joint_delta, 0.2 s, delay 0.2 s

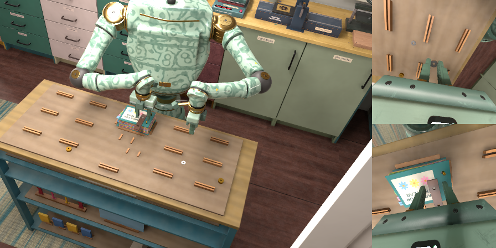R joints 55 27 -73 123 107 -134 -31, 332 -80 74, 1 0 -100, 24 97 0, 42. L joints 78 36 -77 107 116 -118 7, 447 144 139, 0 -1 -100, -98 19 0, 17. Torso joints 358. Base. Camera 1417 66 1166, -70 3 -72, -5 99 10

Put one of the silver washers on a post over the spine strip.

R499499499499498500500477 L500500500500500500500483 B500500500
